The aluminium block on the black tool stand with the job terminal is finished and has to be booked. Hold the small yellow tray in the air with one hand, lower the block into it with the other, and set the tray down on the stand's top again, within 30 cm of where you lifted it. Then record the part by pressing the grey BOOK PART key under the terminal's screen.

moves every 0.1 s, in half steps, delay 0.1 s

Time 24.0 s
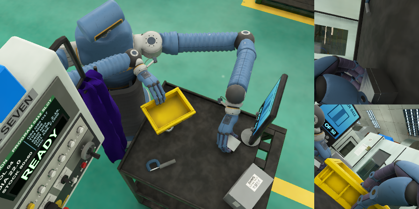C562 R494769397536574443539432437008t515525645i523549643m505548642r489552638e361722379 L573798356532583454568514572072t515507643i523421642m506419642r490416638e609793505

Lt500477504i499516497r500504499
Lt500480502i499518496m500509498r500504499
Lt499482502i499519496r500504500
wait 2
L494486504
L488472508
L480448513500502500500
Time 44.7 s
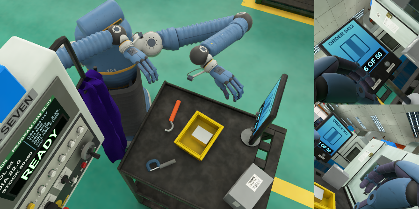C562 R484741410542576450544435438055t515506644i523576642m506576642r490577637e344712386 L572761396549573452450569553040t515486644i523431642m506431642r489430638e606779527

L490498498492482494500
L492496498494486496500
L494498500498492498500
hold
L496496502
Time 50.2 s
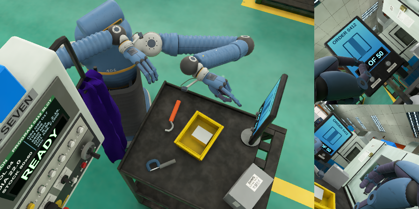C562 R483741410542576450544435438055t515506644i523576642m506576642r490577637e344712386 L568765392558568455447573542000t535410607i530381642m505469568r491471561e609797500

Lt488583538i495506500m500468563r498488553
Lt483596523i495506500m500434566r498450572
Lt484574503m501424542r496422557
Lt490542492i498501500
Lt496518494m501478500r502470503
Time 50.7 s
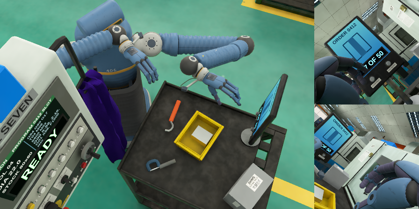C562 R484741410542576450544435438055t515506644i523576642m506576642r490577637e344712386 L568765392558568455447573542104t517514643i524389642m506402643r488414639e609797500

Lr501483498
Lm500497500r501489499
hold
hold
hold
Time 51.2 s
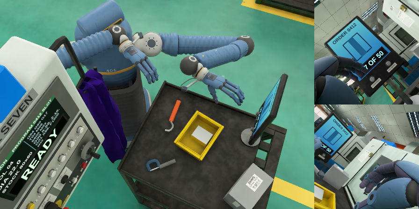C562 R484741410542576450544435438055t515506644i523576642m506576642r490577637e344712386 L568765392558568455447573542116t515527639i523389642m506389642r489388638e609797500

hold
hold
hold
hold
hold
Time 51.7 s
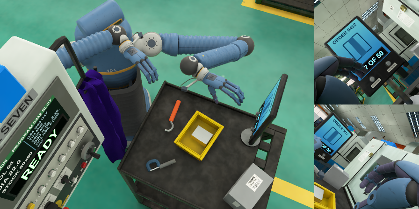C562 R484741410542576450544435438055t515506644i523576642m506576642r490577637e344712386 L568765392558568455447573542116t515527639i523389642m506389642r489388638e609797500

hold
hold
hold
hold
hold
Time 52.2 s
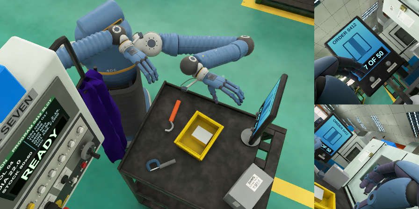C562 R484741410542576450544435438055t515506644i523576642m506576642r490577637e344712386 L568765392558568455447573542116t515527639i523389642m506389642r489388638e609797500

done
